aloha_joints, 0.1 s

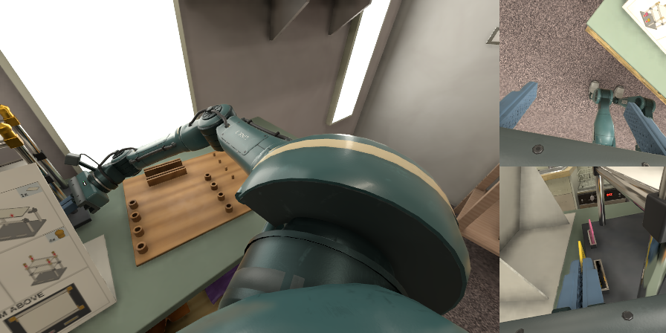R joints 82 39 -109 63 6 43 -110, 627 -131 72, 34 89 -30, 94 -34 5, 3. L joints 119 68 -107 107 -77 97 -142, 415 339 190, 0 0 -100, 0 -100 0, 110. Torso joints 373. Base. Head -64 38. Camera 67 -77 463, 34 -71 -62, -90 -44 0
[2.083, 1.185, -1.869, 1.871, -1.338, 1.687, -2.470, 1.00, 1.430, 0.684, -1.905, 1.105, 0.102, 0.745, -1.924, 0.03, 0.373, 0.000, 0.000, 0.000, -1.117, 0.669]

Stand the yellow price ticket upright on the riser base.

[2.083, 1.185, -1.869, 1.870, -1.338, 1.687, -2.470, 1.00, 1.428, 0.675, -1.904, 1.085, 0.101, 0.757, -1.922, 0.04, 0.373, 0.000, 0.000, 0.000, -1.117, 0.669]
